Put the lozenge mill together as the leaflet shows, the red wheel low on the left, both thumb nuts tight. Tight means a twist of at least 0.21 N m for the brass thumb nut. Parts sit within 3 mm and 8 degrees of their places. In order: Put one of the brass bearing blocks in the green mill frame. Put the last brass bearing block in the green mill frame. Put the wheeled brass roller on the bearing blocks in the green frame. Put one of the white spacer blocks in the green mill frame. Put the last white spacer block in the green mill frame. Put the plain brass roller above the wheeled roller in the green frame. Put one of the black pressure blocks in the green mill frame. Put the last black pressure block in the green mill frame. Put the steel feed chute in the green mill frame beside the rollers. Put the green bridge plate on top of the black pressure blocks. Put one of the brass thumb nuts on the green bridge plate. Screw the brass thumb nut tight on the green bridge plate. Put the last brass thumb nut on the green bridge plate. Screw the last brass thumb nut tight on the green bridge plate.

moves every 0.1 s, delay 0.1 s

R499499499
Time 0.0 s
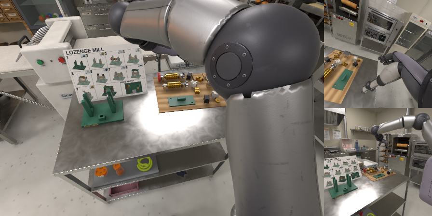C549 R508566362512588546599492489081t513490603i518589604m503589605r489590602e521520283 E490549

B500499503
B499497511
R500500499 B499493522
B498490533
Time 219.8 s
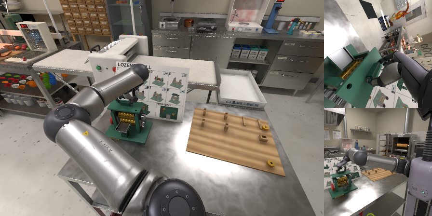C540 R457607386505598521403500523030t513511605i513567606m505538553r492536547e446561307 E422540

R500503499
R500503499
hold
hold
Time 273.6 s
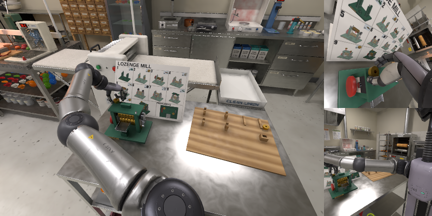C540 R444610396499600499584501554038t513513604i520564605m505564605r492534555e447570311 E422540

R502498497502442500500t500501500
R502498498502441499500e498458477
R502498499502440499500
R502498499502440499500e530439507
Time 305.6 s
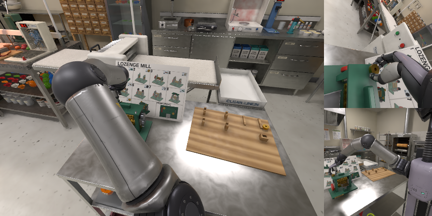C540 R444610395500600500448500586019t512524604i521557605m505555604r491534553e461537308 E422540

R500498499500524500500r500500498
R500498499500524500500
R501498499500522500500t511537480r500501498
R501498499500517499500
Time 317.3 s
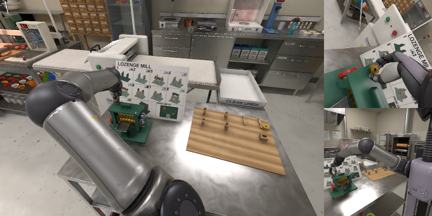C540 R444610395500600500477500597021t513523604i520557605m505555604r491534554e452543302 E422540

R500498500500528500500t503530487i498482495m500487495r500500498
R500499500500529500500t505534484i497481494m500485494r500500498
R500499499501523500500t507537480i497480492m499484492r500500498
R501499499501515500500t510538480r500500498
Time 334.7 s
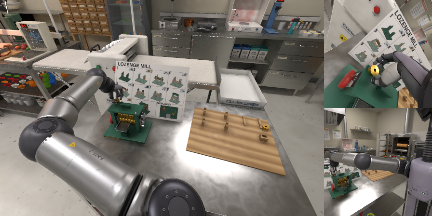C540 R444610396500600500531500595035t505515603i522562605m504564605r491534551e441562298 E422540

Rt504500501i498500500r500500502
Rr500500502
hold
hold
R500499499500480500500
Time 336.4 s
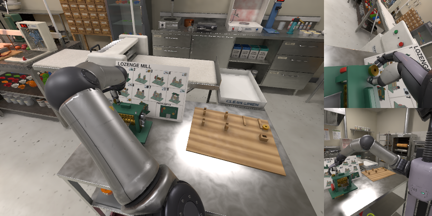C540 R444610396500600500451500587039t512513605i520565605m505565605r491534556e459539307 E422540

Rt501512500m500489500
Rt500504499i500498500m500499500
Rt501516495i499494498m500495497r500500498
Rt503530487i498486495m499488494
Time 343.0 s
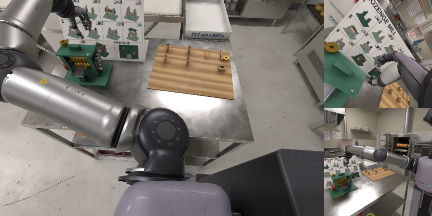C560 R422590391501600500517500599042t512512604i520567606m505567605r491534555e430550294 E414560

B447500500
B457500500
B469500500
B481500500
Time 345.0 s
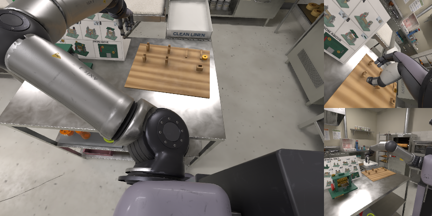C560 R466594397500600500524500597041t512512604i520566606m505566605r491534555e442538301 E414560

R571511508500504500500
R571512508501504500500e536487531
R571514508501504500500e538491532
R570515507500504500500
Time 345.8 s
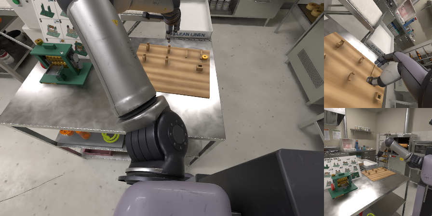C560 R513604402499600500533501594041t512512604i520566606m505566605r491534555e467531322 E414560

R567523507501503499500e544518529
R565526507500503500500e542525528
R563529507500504500500e538535528
R560533507e535542527
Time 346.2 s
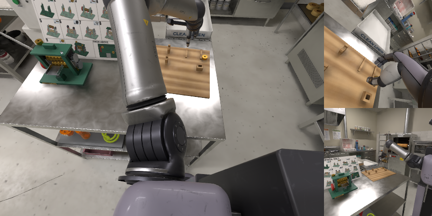C560 R535612405499600500537501593041t512512604i520566606m505566605r491534555e482536331 E414560

R555535506501504499500e530547524
R544532505e526544519
R533526503501502499500
R519516501
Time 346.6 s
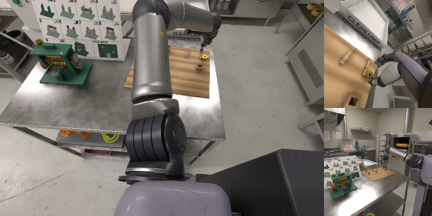C560 R553623407500600500540500592041t512512604i520566606m505566605r491534555e492550339 E414560

hold
hold
hold
hold
hold
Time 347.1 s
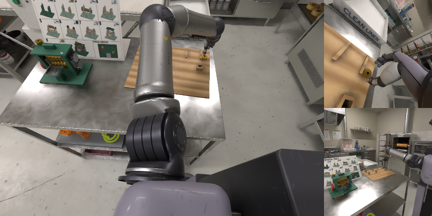C560 R556627408500600500541500591041t512512604i520566606m505566605r491534555e496555341 E414560

hold
R498499500
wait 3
R500506499500501500500i500501500m500501500
R502514499
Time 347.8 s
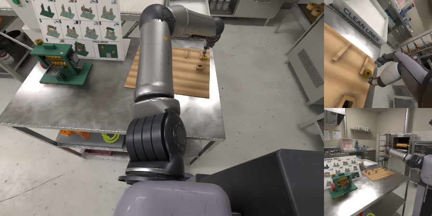C560 R556627408500600500541500591041t512512604i520566606m505566605r491534555e496555341 E414560

R502521499
R502522499
R501519499
R500515498e502512502
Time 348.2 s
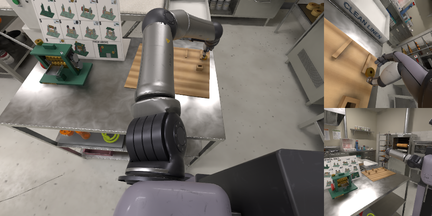C560 R557632408500600500542500591042t512512604i520567606m505567605r491534555e497558342 E414560

R500509499
hold
R499501499
Rt500504500i500496500m500496500
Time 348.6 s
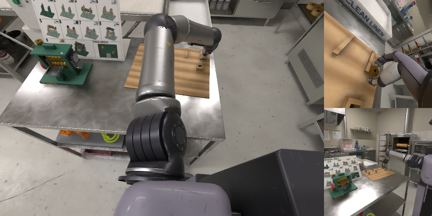C560 R557637408500600500542500591042t512512604i520567606m505567605r491534555e498561342 E414560

Rt500511500i500489500m500489500
Rt501507500i500497500m500497500
Rt500501500i500497500m500498500
Rt500500499i500498500m500499500
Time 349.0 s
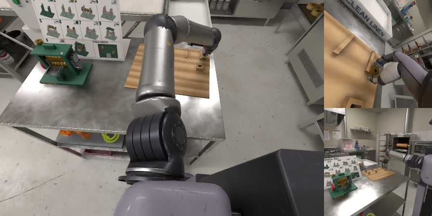C560 R557637408500600500542500591028t513519604i520560606m505560605r491534555e498561342 E414560

Rt501510498i500492499m500493499r500500499
Rt502520495i499488497m500489497r500500497
Rt502520494m499490496
R499498499i499490497
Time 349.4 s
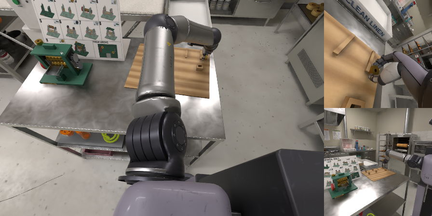C560 R557637408500600500542500591023t513521604i520557605m506558605r491534554e498561342 E414560

R499490499t502521493i499488496m499489496r500500498
R499481499r500500498
R499471499t502521493r500500498
R499466499
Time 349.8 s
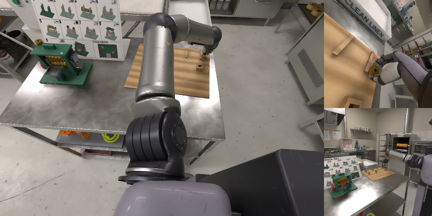C560 R557635408500600500542500591022t513522604i521556605m504557604r491534551e497560342 E414560

R500462499t502519494i498490497m501492497r500501498
R500461499t502518495i498491498
R499463499t502516496i498492498m500493498r500501498
R499467499t502514496m500494498r500501498
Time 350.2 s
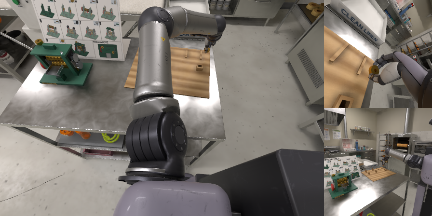C560 R557623408500600500542500591022t513522604i520556605m505557605r491535549e494556341 E414560

R499476499t501513496i499493498
Rt501511497m500495498r500501499
Rt501512497
Rt501516496i498492498m500493498
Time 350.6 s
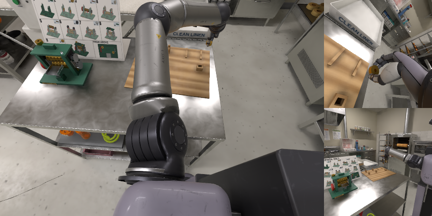C560 R557615408500600500542500591023t513521604i520556605m505557605r491536547e493554341 E414560

Rt502518495i498491498m500492498
Ri498490497
Rt501517495i499490497m500492497 B503500500
Rt501515495i499491497m500493497 B510500500
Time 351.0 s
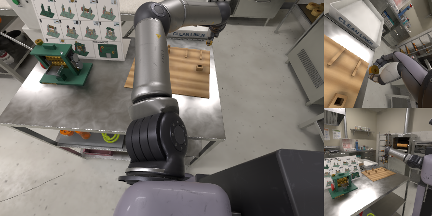C560 R557614408500600500542500591022t513522604i520557606m505557605r491536547e493554341 E414560

Rt501514496i499492498 B520500500
Rt501513496m500494498 B531500500
Rt501515496 B541500499
B549500499
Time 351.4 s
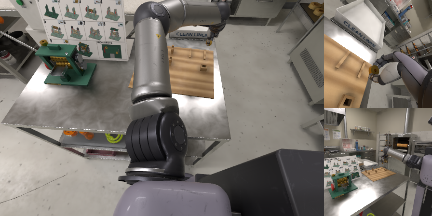C560 R556615408500600500542500591022t513522604i520556605m505557605r491536547e491554341 E414560

B555500500
B561500500
B565500499
B567500499
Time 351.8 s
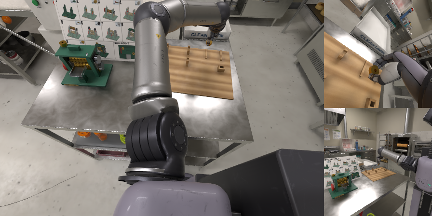C560 R557614408500600500542500591022t513522604i520556605m505557605r491536547e492554341 E414560

B567500499
B566500499
B562500500
B557500500
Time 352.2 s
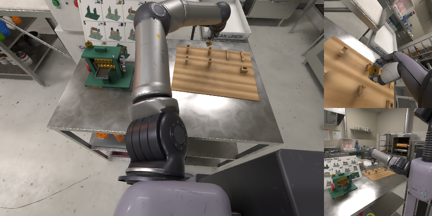C560 R557614408500600500542500591022t513522604i520556605m505557605r491536547e493554341 E414560

B551500500
B543500499
B534500499
B524500500
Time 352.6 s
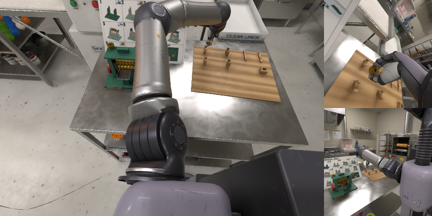C560 R558614408500600500542500591022t513522604i520556605m505557605r491536547e494554341 E414560

B513500500
hold
R502499498500500501500
hold
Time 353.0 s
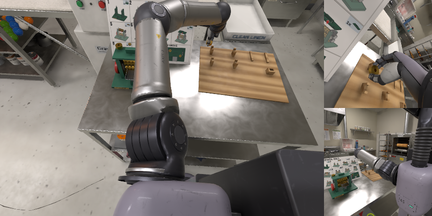C560 R558614408500600500542500591022t513522604i520556605m505557605r491536547e494554341 E414560

R499499499
hold
hold
hold
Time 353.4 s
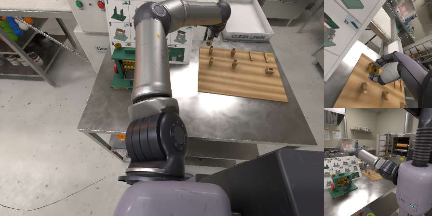C560 R557614408499600500542500591022t513522604i520556605m505557605r491536547e493554341 E414560

R492490495500496500500
R482480491500492500500
R467469485500487500500
R456465479500483500500
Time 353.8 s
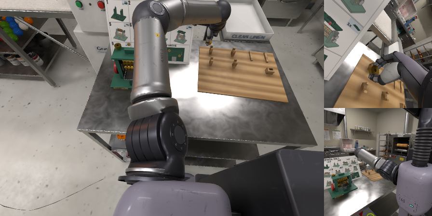C560 R555612407499600500538500592022t513522604i520556605m505557605r491536547e491552340 E414560

R447465475500480499500
R442468472499479499500t502514496
R439472470499478499500
R436476469499478500500e462472468
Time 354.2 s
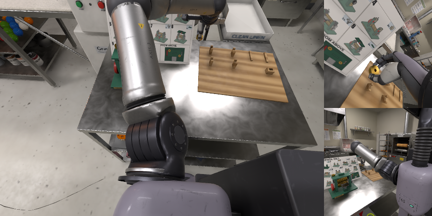C560 R540601400500600500519500598022t513522604i520556605m505557605r491536547e480539333 E414560

R435479469499478500500e463476466
R435482469499478500500t502515496i498491498m500493498e464480464
R434486469499478500500e466483462
R434490468499478500500e468486461
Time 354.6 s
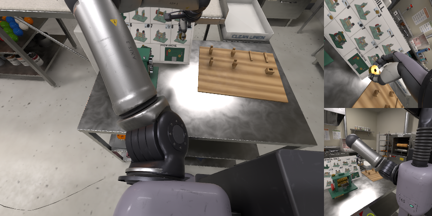C560 R519594390501600500494500600023t513522604i520556606m505557605r491536547e468530322 E414560

R434494467499478499500e470488460
R435498468499478499500t501514497i499492498m500494498e472491461
R438504470499479500500t500513497m500495498e476495465
R445510473499481500500i499493498
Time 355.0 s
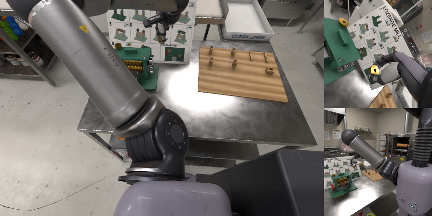C560 R497592380502600500469501595023t514522604i519556606m505557605r491536547e457526308 E414560

R461516480500486500500t500511497m500496498
R477518488500492500500t501510497i499494498
R491513494m500496499
R497507498t501512497m500495499
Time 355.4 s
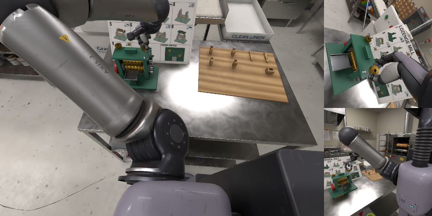C560 R482596374502600500453501588023t513521604i519556606m505557605r491536547e452525301 E414560

Rt501517495i499491498m500493498
Rt502521494i499489497m500491497
hold
Rt502519494
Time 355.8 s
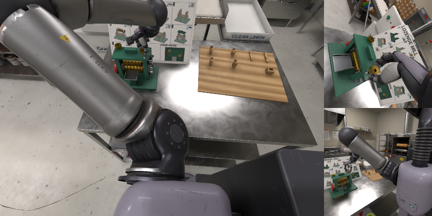C560 R481598373502600499452502588022t513522604i520557606m505557605r491536547e451526301 E414560

Rt501516495i499491497m500492497
Rt501513496i499492498m500494498
Rt501511497i499493498m500495498
Rt501511497
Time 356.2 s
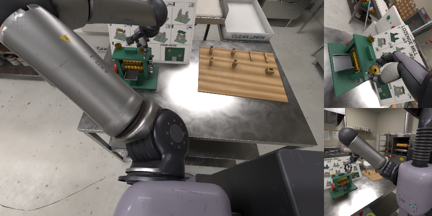C560 R481598373502600499452502588022t513522604i520556605m506557605r491536547e451526301 E414560

R501499498
hold
Rt501514496i498492498m500494498
Rt501515496m500493498
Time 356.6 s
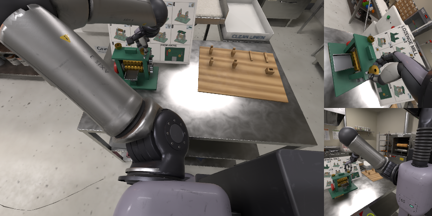C560 R481598373502600499452502588023t513522604i520556605m506557605r491536547e452526301 E414560

hold
Rt502516496i499491498
hold
R500500498t502515496
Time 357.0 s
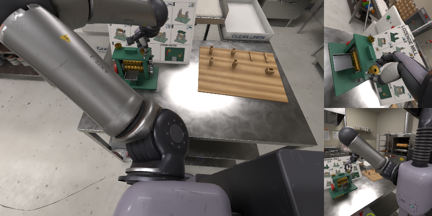C560 R481598373502600499452502588022t513522604i520557605m506557605r491536547e452526301 E414560

R500502497500499500500t501514496i499492498
R500504496t501512497i499493498m500494498
R501505496t501511497m500495498
R501504497t501510497
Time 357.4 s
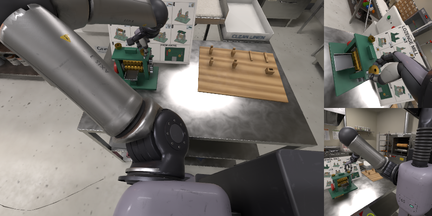C560 R481599372502600499451502587023t513522604i520557606m506557605r491536547e452526301 E414560

R500504498i499494498m500496498
R500503499t501511497
R500503499t501516496i498492498m500494498
R500502499t502521493i498489497m499491497
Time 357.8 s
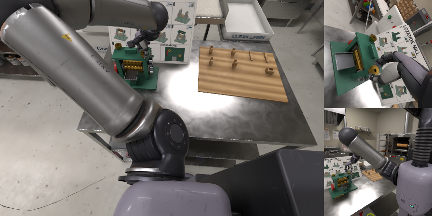C560 R481601372502600499451502587023t513521604i520557605m506557605r491536547e452526301 E414560

Rt502523492i498488496m499489496
R500500499t502522492
Rt502521493m500490497
Rt502520493i499489497m500492497
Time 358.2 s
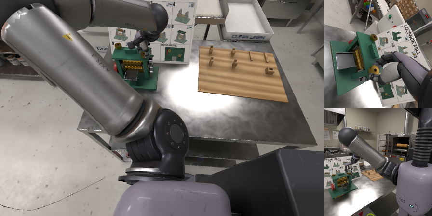C560 R481602372502600499451502587022t513522604i520556605m505557605r491536547e452526302 E414560

Rt502518495i499490498m500493498
R500499499500503500500t501514496i499493498m500494498
R500499499500521500500t501512496m500495498e484509488
R500500499499542500500t501510498i499494499m500496499
R500500499500556500500t501509498i499495499m500497499e463527469
